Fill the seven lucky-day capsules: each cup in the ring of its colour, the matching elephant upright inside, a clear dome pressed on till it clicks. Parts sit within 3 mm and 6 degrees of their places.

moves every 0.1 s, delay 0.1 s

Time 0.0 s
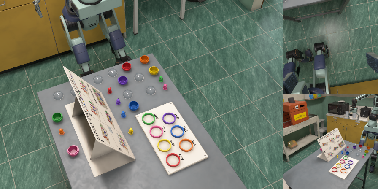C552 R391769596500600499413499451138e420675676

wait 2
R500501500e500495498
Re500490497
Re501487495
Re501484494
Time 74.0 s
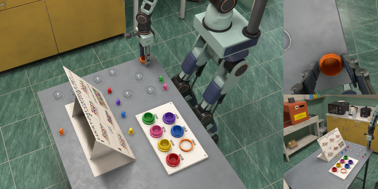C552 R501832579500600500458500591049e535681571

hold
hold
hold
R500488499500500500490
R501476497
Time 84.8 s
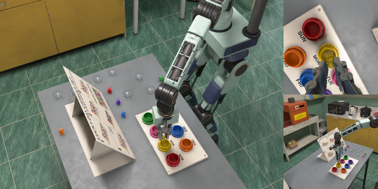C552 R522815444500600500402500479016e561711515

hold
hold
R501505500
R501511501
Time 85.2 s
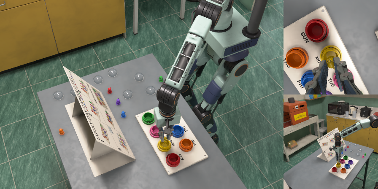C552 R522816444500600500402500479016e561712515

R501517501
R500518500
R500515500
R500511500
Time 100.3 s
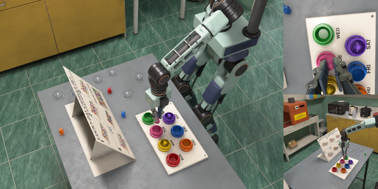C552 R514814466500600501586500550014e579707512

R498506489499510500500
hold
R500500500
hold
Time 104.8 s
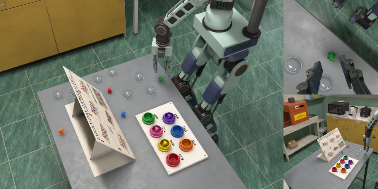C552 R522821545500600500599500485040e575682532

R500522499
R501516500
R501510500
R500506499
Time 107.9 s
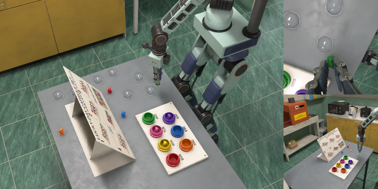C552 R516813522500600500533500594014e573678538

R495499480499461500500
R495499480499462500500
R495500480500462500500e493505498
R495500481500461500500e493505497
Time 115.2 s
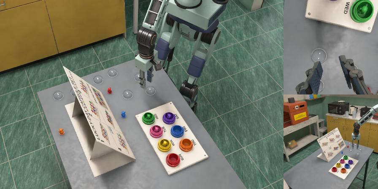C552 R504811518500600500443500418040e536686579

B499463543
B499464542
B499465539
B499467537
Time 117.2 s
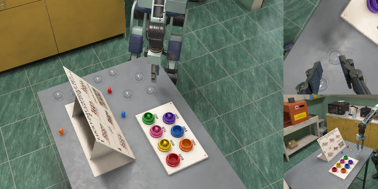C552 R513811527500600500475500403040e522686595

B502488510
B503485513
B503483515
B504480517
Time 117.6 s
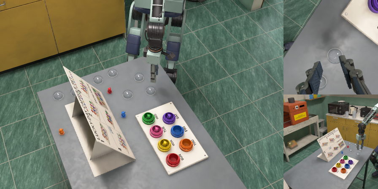C552 R512811527500600500479500402040e519686595

B504478519
B505475522
B505473524
B506471525
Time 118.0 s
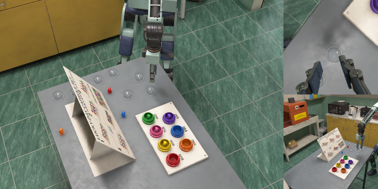C552 R510811527500600500485500401040e513686596

B506469526
B506468528
B507467529
B507465531
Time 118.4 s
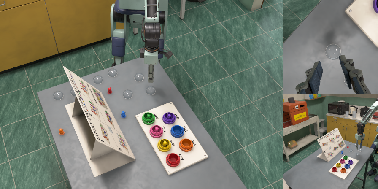C552 R508811527500600500495500400040e504686596

B507464531
B507463532
B508462533
B508461534
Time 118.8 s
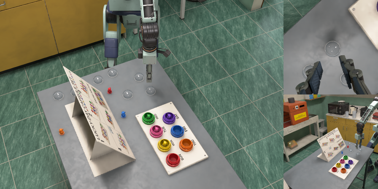C552 R505811527500600500503500400040e495686595

B508461534
B508462533
B508461534
B508461534
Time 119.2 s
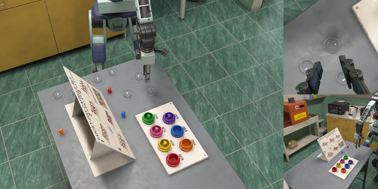C552 R502811526500600500515500401040e485686593

B508462533
B508463532
B507464531
B507465530
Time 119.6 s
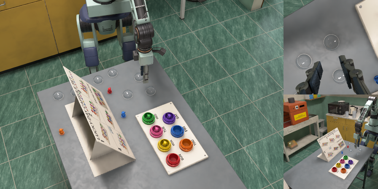C552 R500811525500600500525500403040e476686590

B506467529
B506468528
B506470526
B506472525
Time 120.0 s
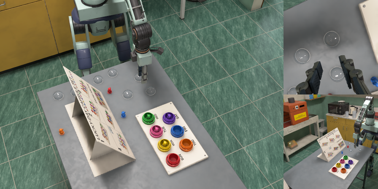C552 R498811525500600500532500405040e468686587

B505473523
B505476521
B504478519
B504481516
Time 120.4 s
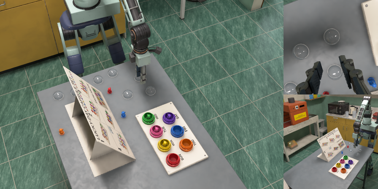C552 R496811524500600500538500408040e463686584

B503483514
B502486512
B502489510
B502492507
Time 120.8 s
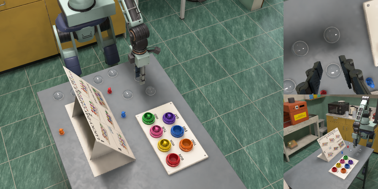C552 R495811524500600500542500409040e460686582

B501495505
hold
hold
hold
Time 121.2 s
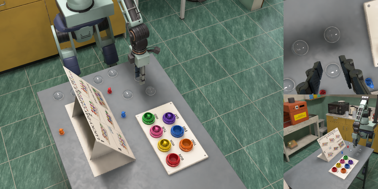C552 R495811523500600500542500409040e459686582

hold
R492493495
R483485489
R473478483
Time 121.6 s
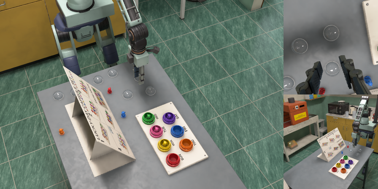C552 R490807520500600500542500409040e456685582

R467474479
R462469475
R459466473
R458465472
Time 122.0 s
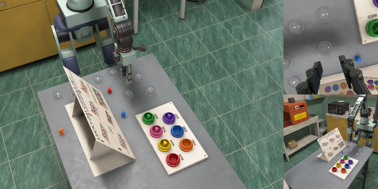C552 R473792509500600500542500409040e446680581

R458465473
R458465473
R458464472
R459465473500500500500
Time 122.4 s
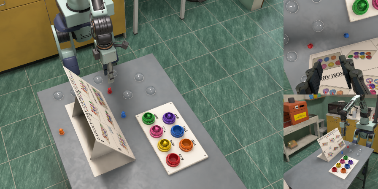C552 R454776497500600500542500409040e437678579

R459466473e487504491
R457467472
R456470471
R454477469
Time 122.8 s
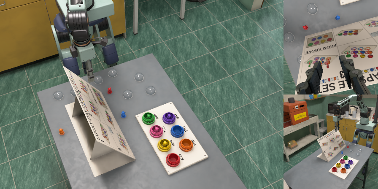C552 R437763487500600500542500409040e430681573

R453487467
R455506468
R459526471
R467543476
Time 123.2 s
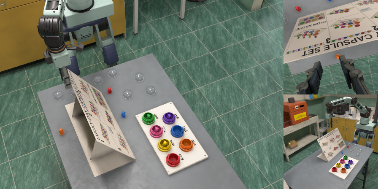C552 R417764473500600501543500409040e421693561

R476553481
R483558485
R487560488
R490560490
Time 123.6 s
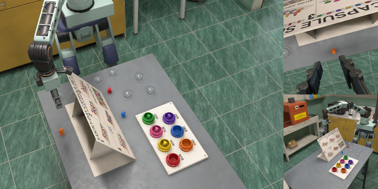C552 R408789466500600501543501410040e416706552

R492559492
R495553494
R497544496e501521491
R498535497e502518493
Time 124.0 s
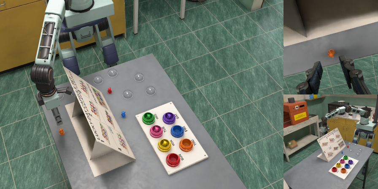C552 R405812464500600501543501410040e415717547

R499525498
R500514499
R500504500
hold
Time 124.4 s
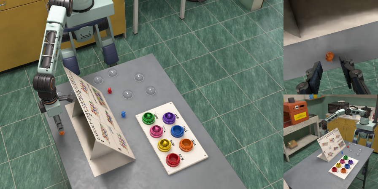C552 R405819463500600500543500410040e415721546

hold
R499512501
R498523503
R498524503500501500500
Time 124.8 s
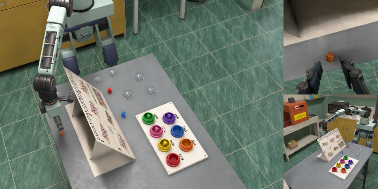C552 R404824464500600500543500410040e415723545

R500515501
R501510500
R500507500
hold
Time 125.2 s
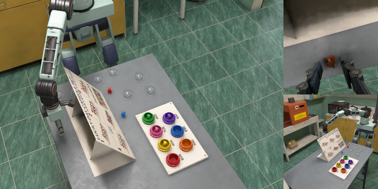C552 R404829464500600500542500409040e414726544

R500501500
R500500500500500500469
hold
R500500500
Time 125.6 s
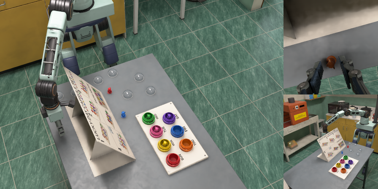C552 R404830464500600500542500409021e414726544

hold
hold
hold
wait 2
R500488500
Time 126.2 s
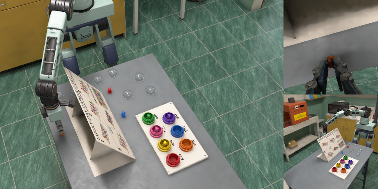C552 R404830464500600500542500409016e414726544

R499475502
R494465514
R489463527500501500500
R485462539500502499500
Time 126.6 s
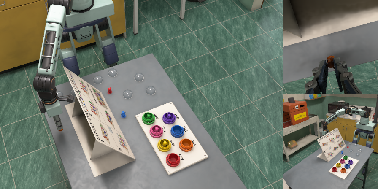C552 R401816470500600499541499409016e414710550

R483464547501503500500e499446531
R483467551502503500500e500450534
R486470554502503500500e499454537
R489475556502503500500e500458540
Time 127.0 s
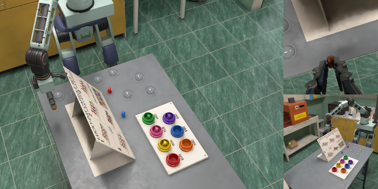C552 R395803489500600498538499407016e413686566

R494478559502503500500
R505484560502504500500
R516491559502504500500
R528499553502504501500
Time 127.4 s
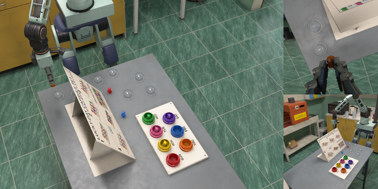C552 R396795515501600499532499405016e415671586

R538506547501504501500
R546511541501504500500
R550513536501504500500
R551513531501504500500
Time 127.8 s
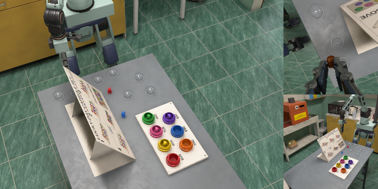C552 R413798535500600499526499404016e421665597

R553513530501504499500
R554511530501504499500
R555508529501503500500
R556507530500503500500
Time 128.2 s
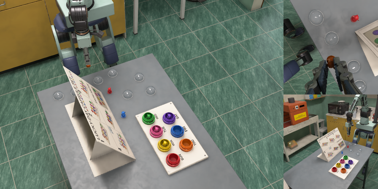C552 R441804550499600500520500402016e429664602

R554506530500503499500
R554505530500503499500
R552505528501503499500e523503508
R547506525501502499500
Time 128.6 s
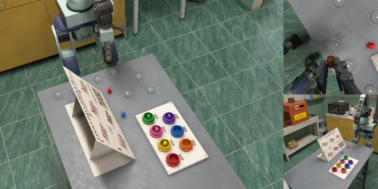C552 R465806563499600500516500401016e439664606

R540506522500502499500
R530505517
R523504513
R512502507
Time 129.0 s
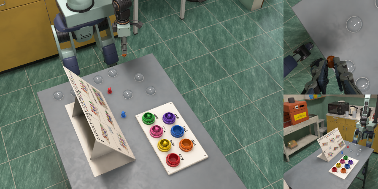C552 R479808571500600499514499401016e446666608

hold
hold
hold
hold
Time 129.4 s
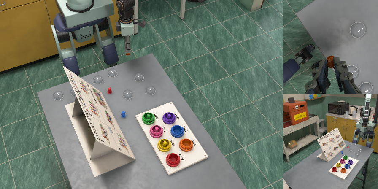C552 R480809571500600500514500401016e446666608

B500502499
B499504497
R501501500 B499507494
B499510491
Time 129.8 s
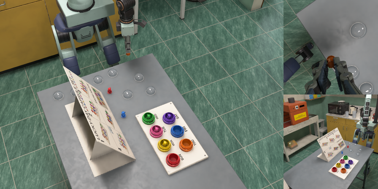C552 R481809572500600500513500401016e447666608

B498513489
B497515487
B497518485
B497521483
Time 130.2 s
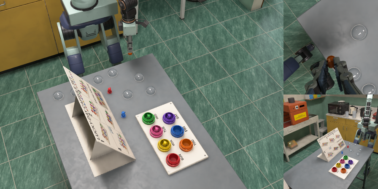C552 R484809573500600500509500400016e452666611

B497523480
B497525478
B497527477
B496529475
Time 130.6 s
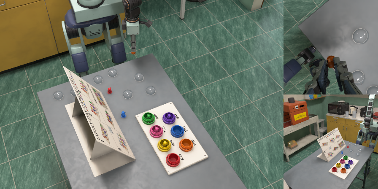C552 R490809574500600500502500400016e459666614

B496532473
B496533472
B495535471
B495536469
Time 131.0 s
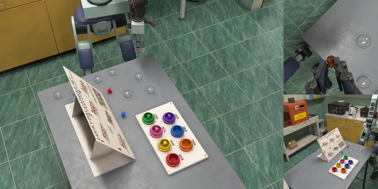C552 R496809575500600500494500400016e469666618

B495537468
B495537468
B495538468
B495539467
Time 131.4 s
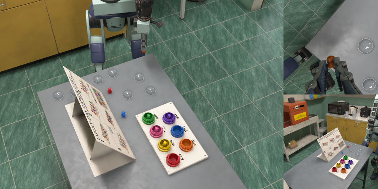C552 R503809576500600500484500401016e481666621

B495539467
B495539467
B496539467
B496539467
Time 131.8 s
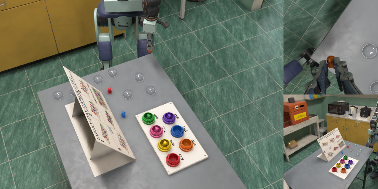C552 R511809576500600500474500403016e494666623

B495538467
B495537468
B495536469
B495535471
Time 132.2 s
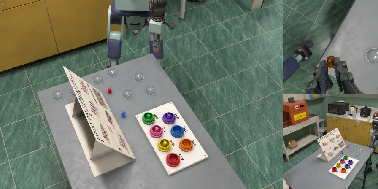C552 R519809575500600500465500407016e507666624

B496533472
B496532473
B496530474
B496528476
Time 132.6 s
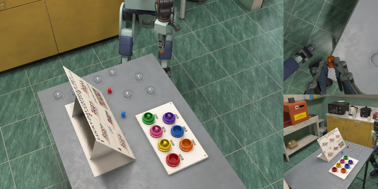C552 R526809574500600500456500410016e517666623

B496526477
B497524480
B497522482
B497519484
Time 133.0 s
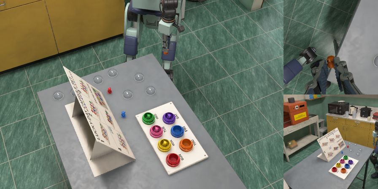C552 R531809573500600500451500413016e525666622

B498516486
B498514488
B498511491
B499508493
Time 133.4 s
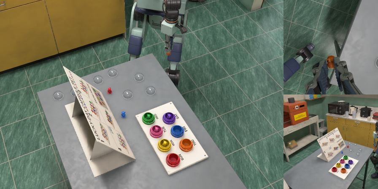C552 R534809572500600500448500415016e530666622

B500505495
hold
B500501499
B500503497
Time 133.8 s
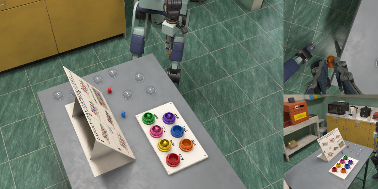C552 R534809572500600500447500415016e531666621

B501506495
B501509492
B502511489
B503514487
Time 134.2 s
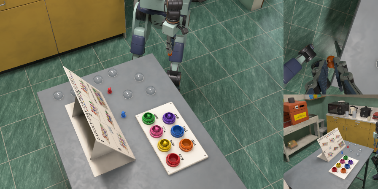C552 R535809570500600500445500416016e533666620

B503516485
B503518483
B504521480
B505523478
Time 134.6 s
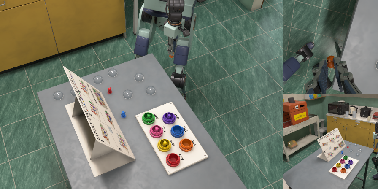C552 R537809565500600499440500420016e538666616

B505525476
B505526475
B506528473
B506530471
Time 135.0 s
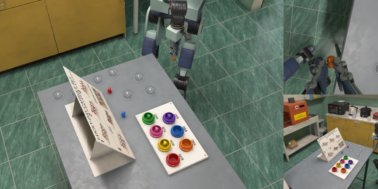C552 R540809560500600499435500424016e544666610

B507533469
B507534468
B507534467
B507535466
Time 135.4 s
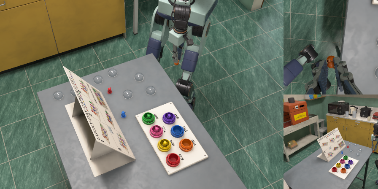C552 R542809552500600500428500431016e552666601

B508536465
R500500500 B508537464
B508538463
B508539463
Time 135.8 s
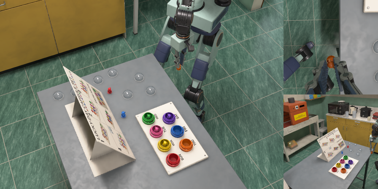C552 R544809543500600500420500440016e560666590

B509539463
B509539463
B508539462
B508539463
